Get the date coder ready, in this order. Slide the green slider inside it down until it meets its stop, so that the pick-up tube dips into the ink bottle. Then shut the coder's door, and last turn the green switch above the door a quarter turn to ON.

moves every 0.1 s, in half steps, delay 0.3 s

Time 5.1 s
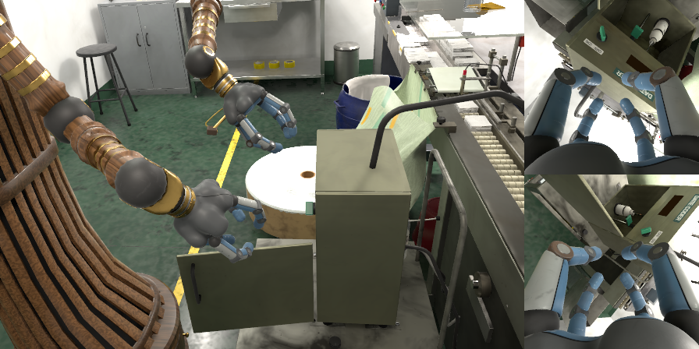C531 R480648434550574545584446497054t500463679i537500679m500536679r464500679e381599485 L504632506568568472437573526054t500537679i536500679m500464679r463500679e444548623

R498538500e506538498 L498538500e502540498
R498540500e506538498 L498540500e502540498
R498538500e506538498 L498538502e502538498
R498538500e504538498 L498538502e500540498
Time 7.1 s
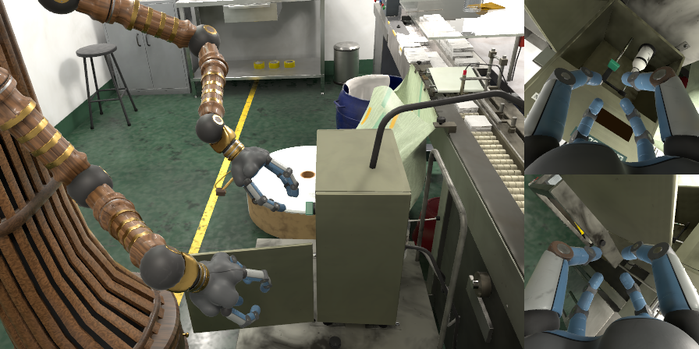C531 R480694434550574545584446497054t500463679i537500679m500536679r464500679e381644485 L504678506568568472437573526054t500537679i536500679m500464679r463500679e444594623

R498512500e508520500 L498512500e504518498
hold
hold
hold
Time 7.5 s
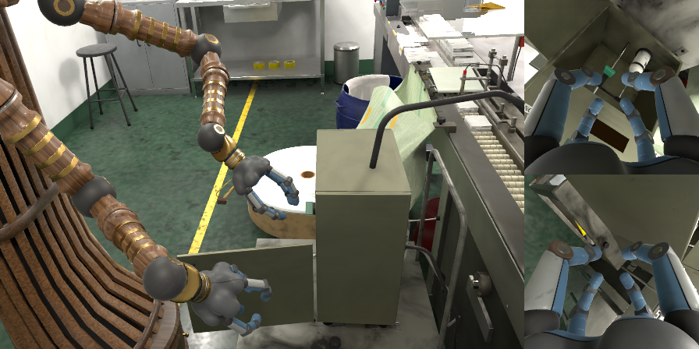C531 R480700434550574545584446497054t500463679i537500679m500536679r464500679e381652485 L504684506568568472437573526054t500537679i536500679m500464679r463500679e444601624

hold
R498500502498496496500 L504512498498500496500
R498500504494490494500 L512526497494500490500
R498500504488484491500 L524544495493500482500
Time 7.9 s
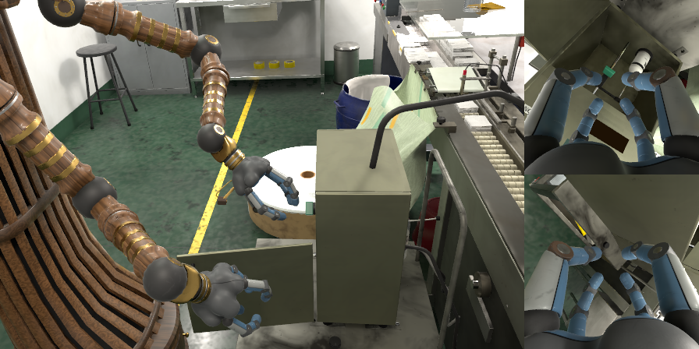C531 R480700434550574545584446497054t500463679i537500679m500536679r464500679e381653485 L504684506568568472437573526054t500537679i536500679m500464679r463500679e444602624

R498500504487480487500 L536560496489500473500e461570480
R498500506485476485500 L538572494487500467500e451582472
R500500508483474483500 L540574492487500467500e446588462
R500502508483474483500 L543566488487500469500e452578452
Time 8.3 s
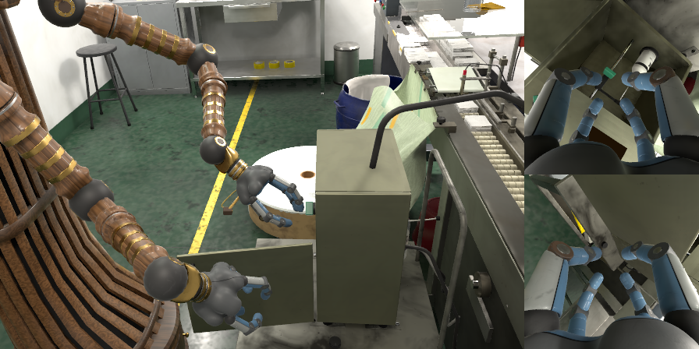C531 R480700435550575544581441508054t500463679i537500679m500536679r464500679e379654484 L509691505574560470444580522054t500537679i536500679m500464679r463500679e440609622

R498500508485476483500 L547556486489500473500e465560442
R498500506485476485500 L549540482493502482500e483538437
R500500508483474485500 L551526480495502488500e497518438
R498502506483474483500 L545524484498500494500e507508440
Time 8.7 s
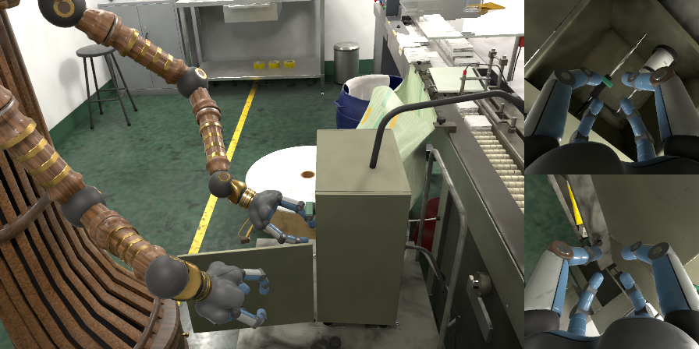C531 R480701436550574545569435531054t500463679i537500679m500537679r464500679e375656481 L519706503586539466464592514054t500537679i536500679m500463679r463500679e430626615

R498500508483474483500 L531532487500500500500e506504446
R498500508483474483500 L514542493502500506500e504504456
R500498508485474483500 L502552500504500510500e500504462
R498500506485476485500 L498558502505500514500e500506464
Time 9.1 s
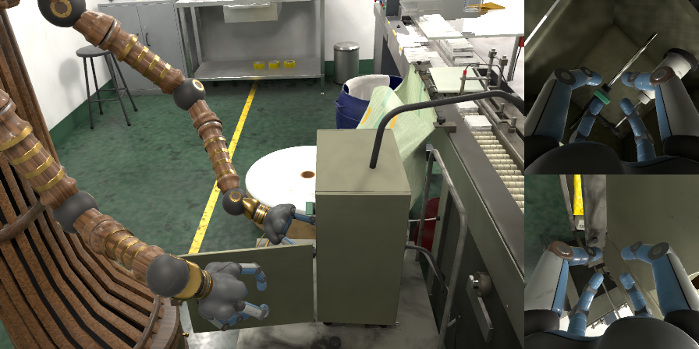C531 R480701437550574545553433552054t500463679i537500679m500537679r464500679e370658478 L530713499588532464471595512055t500537679i536500679m500463679r463500679e428631602

R498500508483476485500 L496558502505500514500m500502499e500504462
R498500508483474483500 L496552502505500512500
R500498508483474483500 L496544502504500510500m500503499
R498500506483476483500 L496536502504500508500
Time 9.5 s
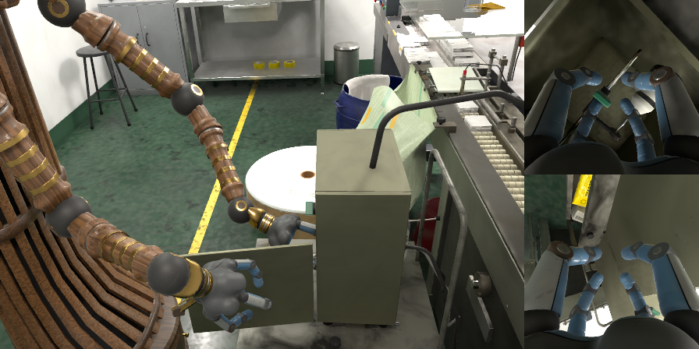C531 R480701439550575545534436569054t500463679i537500679m500537679r464500679e367659475 L531725498585539465464592514055t500537679i536500679m500462679r463500679e428632594

R500498508485476483500 L496528502504500506500
R498500506485476485500 L498518502502500504500m500504499
R500500506485478487500 L498512502502500504500m500506499
R500500506488484489500 L500510500m500509498
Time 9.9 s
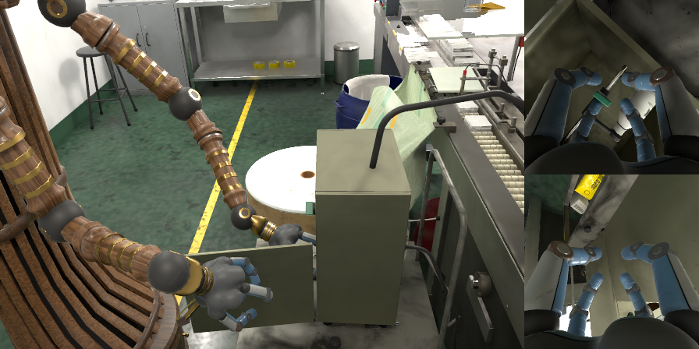C531 R480702440550574545511444582054t500463679i537500679m500537679r464500679e363660473 L530734498583545466458589517056t500537679i536500679m500461679r463500679e427634587

R500500504492488494500 Lm500512498
R500500502 Lm500513497
Lm501515497
Lm501516497
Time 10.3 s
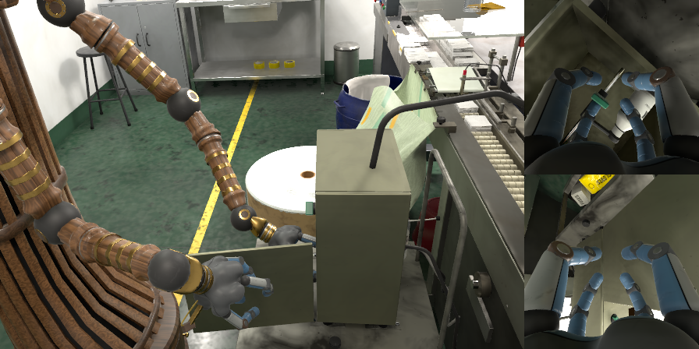C531 R480702442550574545493452588054t500463679i537500679m500537679r464500679e361661471 L530736499582546467458589517061t500537679i536500679m500456680r463500679e427634586

L500508500m501517497
R498498500500500498500 L500506500m500518496
L498500502m500519495
L492492504m500520495
R500498502 L471480511m501519494e508492546
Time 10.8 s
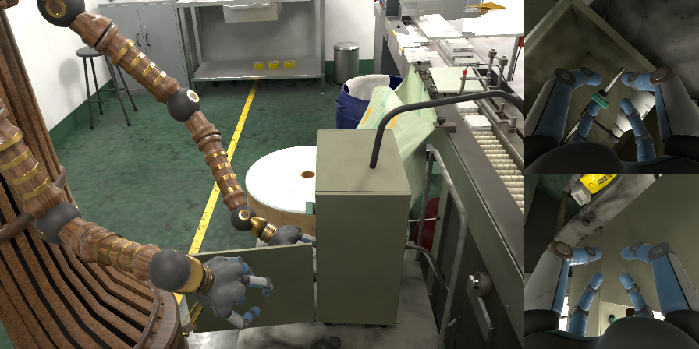C531 R480702442550574545492453588054t500463679i537500679m500537679r464500679e362661471 L530735499583545467458589517060t500537679i536500679m500457680r463500679e427634586

R498498506 L445468520502500504500m500518494e503492574
R495496514 L424466533502500504500m500513494e490496588
R495496524 L412466538500500504500m500497501e482496589
R494498536 L414466546500498506500m500488504e480494587
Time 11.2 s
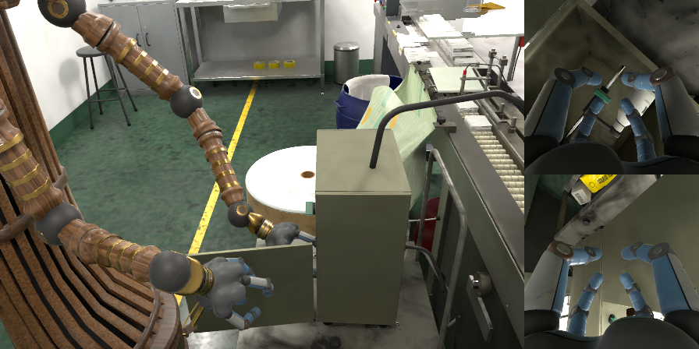C531 R481702441550574545492453588054t500463679i537500679m500537679r464500679e361661471 L526732500582547467456588518047t500537679i536500679m500470678r463500679e428633591

R492500544 L426466555502498506500m500487504e484488585
R488500548498500496500 L441462569504496508500m500491502e490476586
R488500554494500492500 L454458582504494510500e494466588
R487498561494500490500 L464456588504492510500e496456586
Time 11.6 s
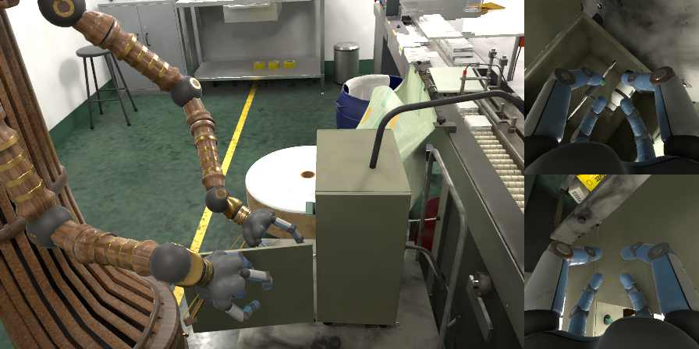C531 R480702448550574545492453588053t500463679i537500679m500536679r464500679e356662469 L508725509580551468453586518047t500537679i536500679m500470677r463500679e424632612

R489498570494500490500 L466456591503492512500e496452584
R497500578493500488500 L468454593503492512500e494448582
R504500582493500486500 L468454595503492512500e492444580
R510498583493500488500 L468456593505492512500e491440576
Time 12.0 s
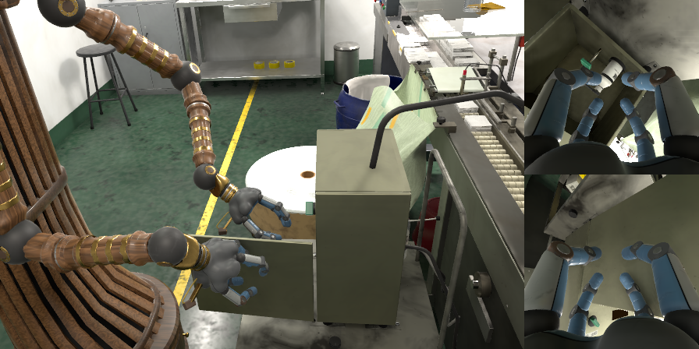C531 R478702460554574541490457590053t500463679i537500679m500536679r463500679e341663457 L498717527577557473446582518054t500537679i536500679m500464679r463500679e422625631

R518498581491502488500 L468456593505492512500e489438572
R529500577491502488500 L468454593503490512500e485434571
R537500574491500488500 L466454593503492512500e481432569
R541498564488500489500 L468456589505492512500e481430565
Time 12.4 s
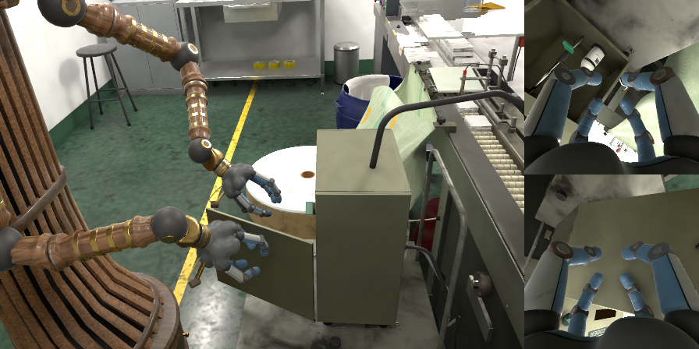C531 R480702477560571536486464592053t500463679i537500679m500536679r463500679e334662449 L491708547573565479437576517054t500537679i536500679m500464679r463500679e420613650

R542498556486502489500 L470460581505492512500e482434555
R546498552486502489500 L477468561504494508500e486448539
R550498544486502489500 L484480539502496506500e491464526
R552500536486500489500 L491490520e497480512
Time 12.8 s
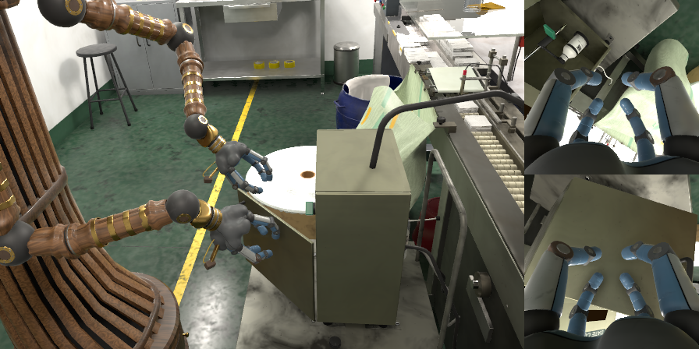C531 R489702492566569530484473595054t500463679i537500679m500536679r464500679e339663456 L484699567568572485430570515054t500537679i536500679m500464679r463500679e416599665

R553498530484498489500
R547498522482498491500
R541498516484498493500
R534500509488498493500 L496496498
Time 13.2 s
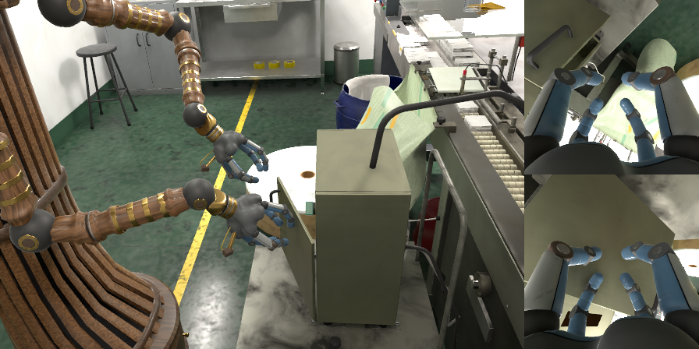C531 R501702502571566523482485597054t500463679i537500679m500536679r464500679e347663467 L481696575565575487427567514054t500537679i536500679m500464679r463500679e413591671

R528498505490498496500
R522498503492498498500
R518498503494498498500
R512498501496500498500
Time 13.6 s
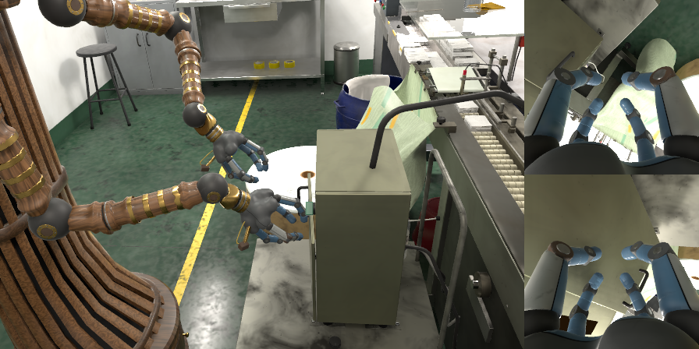C531 R510702505574565518480496598054t500463679i537500679m500536679r464500679e354662476 L481695575565575487427567514054t500537679i536500679m500464679r463500679e413591671

R506498498
hold
hold
R492490490500502494500r497499501
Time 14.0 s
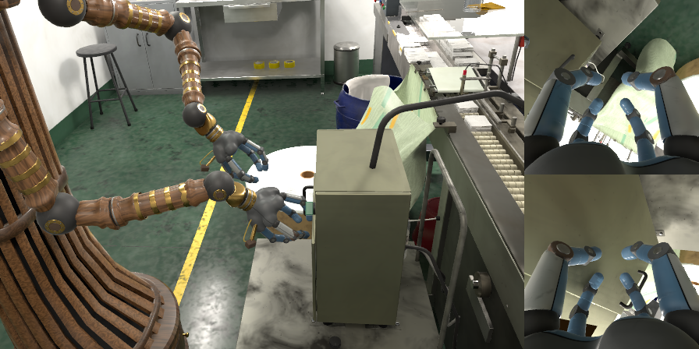C531 R514702506575565516479500598054t500463679i537500679m500536679r465500678e357661480 L481695575565575487427567514054t500537679i536500679m500464679r463500679e413591671

R483480481503504488500
R467468471505510482500
R458454462505512474500r500501500
R462448456503514468500r501500500
R472448459502514466500
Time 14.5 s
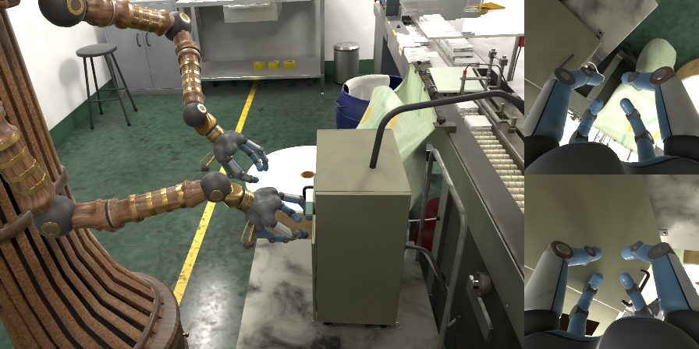C531 R512700504578561515480501598054t500463679i537500679m500536679r463500679e354662477 L481695575565575487427567514054t500537679i536500679m500464679r463500679e413591671

R484448461502514464500
R492448464502514464500
R496450466501514468500
R495454468501514468500
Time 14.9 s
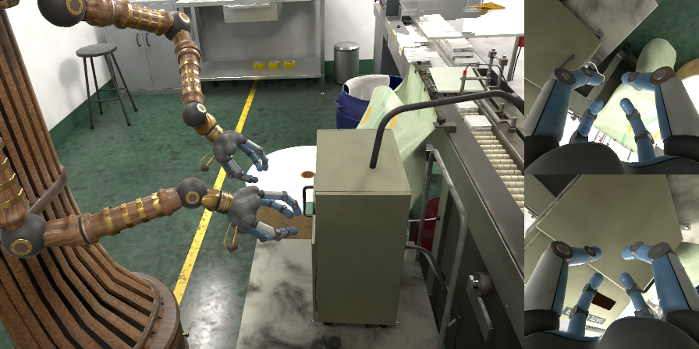C531 R505688495590543507491502600054t500463679i537500679m500536679r463500679e342663461 L481695575565575487427567514054t500537679i536500679m500464679r463500679e413591671

R495456468501512470500
R495458470499512472500
R497464474499512474500
R497472480501508480500
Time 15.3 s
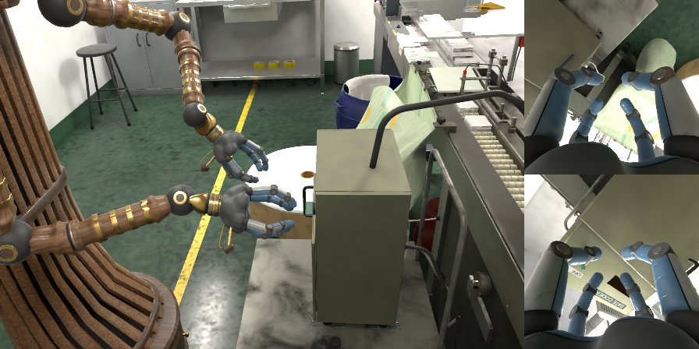C531 R504677487598520498502502600054t500463679i537500679m500536679r464500679e336663456 L481695575565575487427567514054t500537679i536500679m500464679r463500679e413591671

R499482486501504488500
R498492494500502494500
R498496498
hold
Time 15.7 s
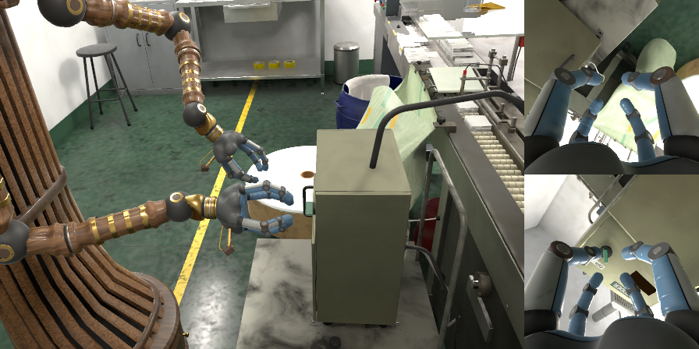C531 R504669482600503491509501600054t500463679i537500679m500536679r464500679e334663457 L481695575565575487427567514054t500537679i536500679m500464679r463500679e413591671

hold
hold
hold
hold
R498498496
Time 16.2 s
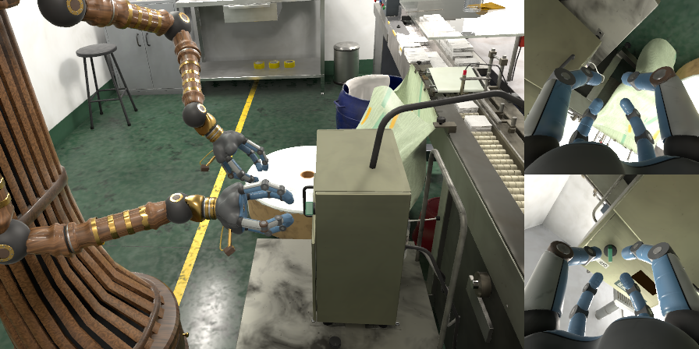C531 R504668481599500490510500599054t500463679i537500679m500536679r464500679e334663457 L481695575565575487427567514054t500537679i536500679m500464679r463500679e413591671

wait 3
R510500498t500505500i495500500m500495500r505500500
R524500497t500510500i489500500m500490500r511500500
R540498494500502500500t500512500i488500500m500488500r512500500
R548498492t500512500i487500500m500488500r513500500
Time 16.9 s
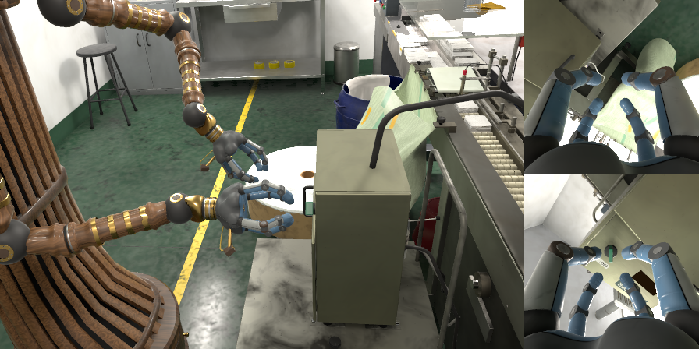C531 R504668481599500490510501599054t500463679i537500679m500536679r464500679e334663457 L481695575565575487427567514054t500537679i536500679m500464679r463500679e413591671

R542498492t500512500i488500500m500488500r512500500
R528498493502500500500t500504498i494500497m500494497r506500497
R512500497t500507495i488500493m500488493r513500493
Rt500509494i486500491m500486491r515501491
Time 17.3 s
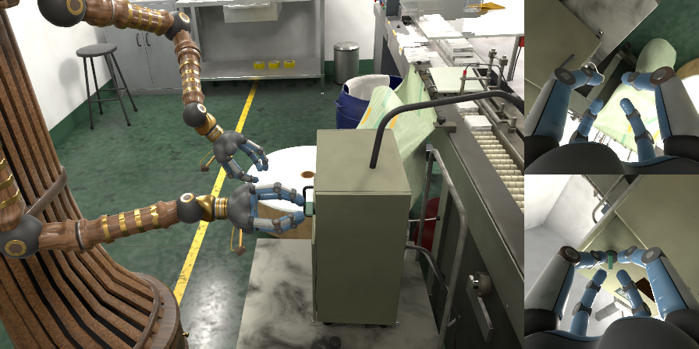C531 R512668480599500489511501599030t500476679i525500679m500525679r475500679e341663463 L481695575565575487427567514054t500537679i536500679m500464679r463500679e413591671

Rt500510495i487500493m500487493r515501492
R498500500t500511494i488498493m499488493r515502491
Rt500511494i488497493m498488493r515503491
R498500500504500500500m497488493
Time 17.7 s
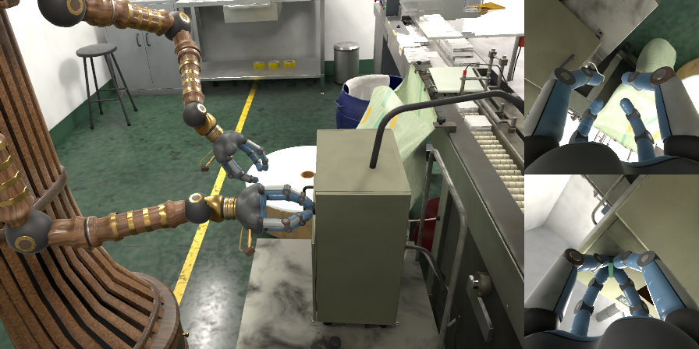C531 R517668479599500489511500599014t500482677i515501676m501515675r483498677e344663466 L481695575565575487427567514054t500537679i536500679m500464679r463500679e413591671

R496500500520500497500i488496493r514504492
R496500500540500496500
R498500500560500493500
R496500500576500491500
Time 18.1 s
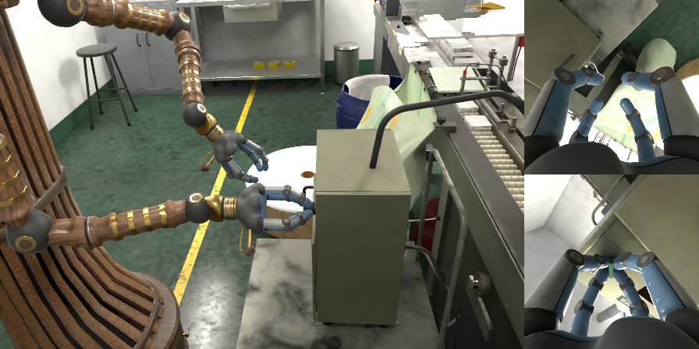C531 R517668479599500489511497599012t500483677i514502675m502514675r485498676e345663466 L481695575565575487427567514054t500537679i536500679m500464679r463500679e413591671

R496498500588500492500i488494493m496488493r513505492
R498498500593500490500
R496498500593500490500
R496498498593500490500
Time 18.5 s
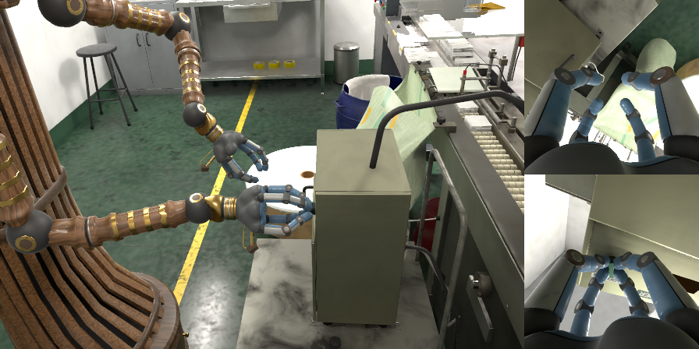C531 R517668479599500489510450586012t500483677i514502675m502514675r485498676e345663466 L481695575565575487427567514054t500537679i536500679m500464679r463500679e413591671

R498500498587500490500i488493493m495487493r513506493 L498498500
R496500498578500491500
R496500498562500493500
R498500496546500494500i488492493m494487492
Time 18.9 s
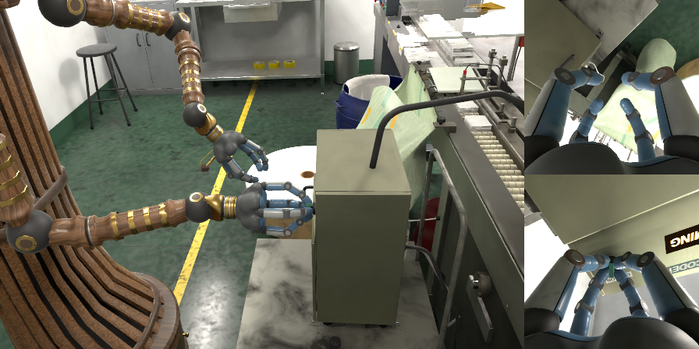C531 R517668480599500489504405532012t500483677i514502675m502514675r485498676e345663466 L481695575565575487427567514054t500537679i536500679m500464679r463500679e413591671

R498500496528500497500
hold
Ri487492492m491486491r511505493
hold
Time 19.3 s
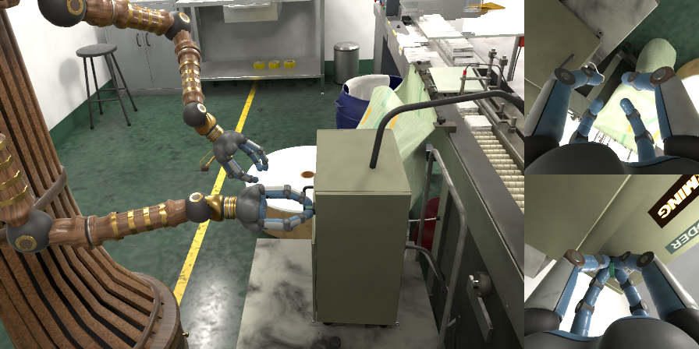C531 R517667480599500489499401490012t500483677i515501675m503515675r486499676e345663467 L481695575565575487427567514054t500537679i536500679m500464679r463500679e413591671

Rt501509495i489493494m493488493r509504495
Rt500504498i495497498m497495498r504502498
Rt500499500i501500500m500501500r499500500
Rt500499500r499500500
R498500498t500498500i502499500m499502500r498500500
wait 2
R488498497t500493500i507499500m498508501r491500501 L498498498
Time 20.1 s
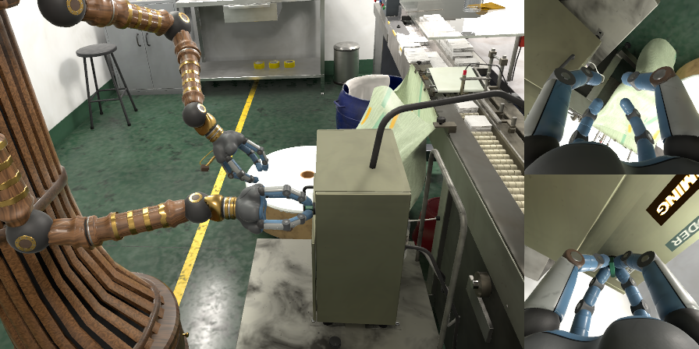C531 R517668480599500489499401488015t500482677i516502676m505516676r485499676e344663466 L481695575565575487427567514054t500537679i536500679m500464679r463500679e413591671

R474498499t500484501i517499501m496518502r484501502
R454498502500498502500t500480501i524499502m495527502r478501502e467500467
R436496505500498504500t500482501i522499502m497523502r478501502e454498450
R424492503500498510500i513500502m499513502
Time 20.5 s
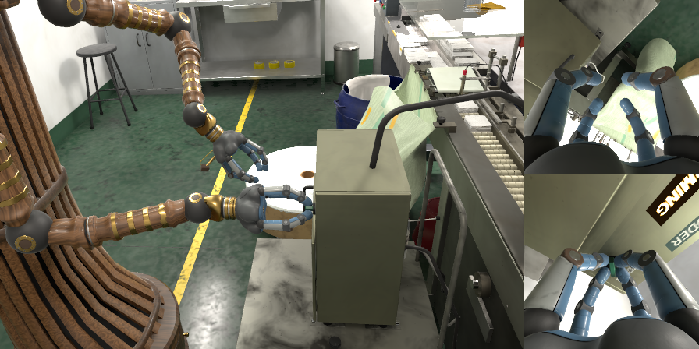C531 R516668480599501489499401488021t500479677i519501676m504519676r483499676e344663466 L481695575565575487427567514054t500537679i536500679m500464679r463500679e413591671

R420492498499496518500m500504501
R422492501499494522500
R428492499499494524500
R444494500499496520500
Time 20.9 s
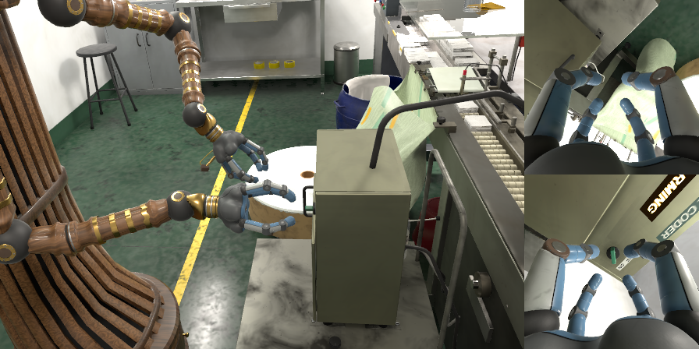C531 R503667480599505490504401488068t500457678i543500678m500545678r459500679e334663456 L481695575565575487427567514054t500537679i536500679m500464679r463500679e413591671

R462494500499498514500
R480496499500498508500
hold
hold
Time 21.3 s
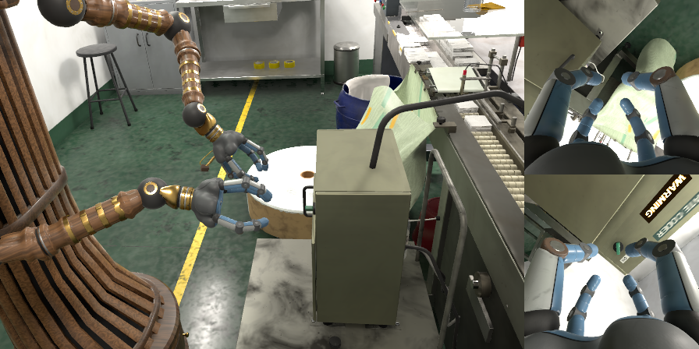C531 R488667481597521494521403489070t500456678i544500679m500545679r456500679e324660444 L481695575565575487427567514054t500537679i536500679m500464679r463500679e413591671

hold
hold
hold
hold
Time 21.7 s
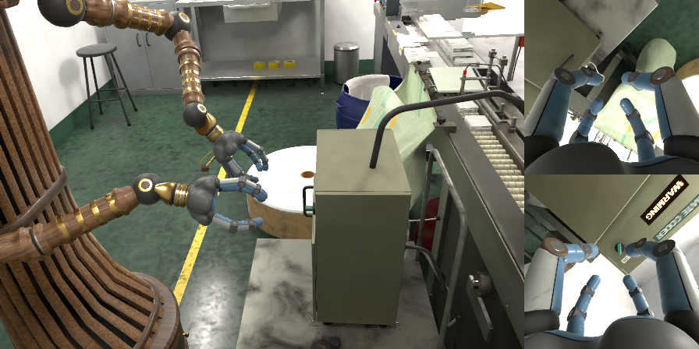C531 R486666481597525495524404490070t500456678i544500679m500545679r456500679e323660442 L481695575565575487427567514054t500537679i536500679m500464679r463500679e413591671

hold
hold
hold
hold
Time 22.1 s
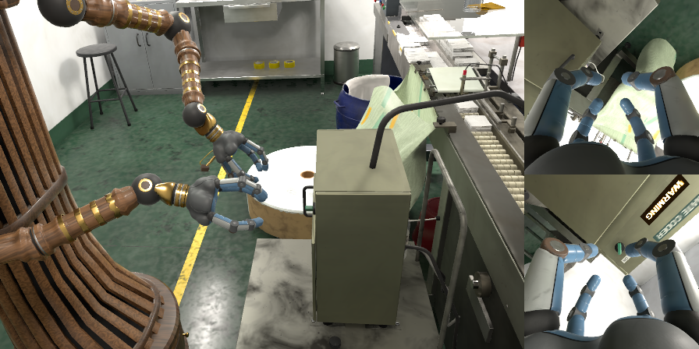C531 R486666481597525495524404490070t500456678i544500679m500545679r456500679e323660442 L481695575565575487427567514054t500537679i536500679m500464679r463500679e413591671

hold
hold
hold
hold
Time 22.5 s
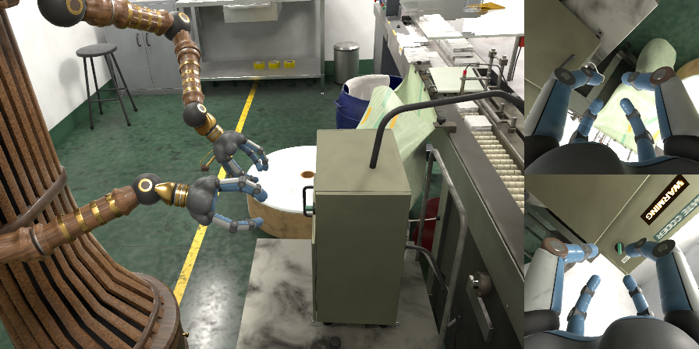C531 R486666481597525495524404490070t500456678i544500679m500545679r456500679e323660442 L481695575565575487427567514054t500537679i536500679m500464679r463500679e413591671

done
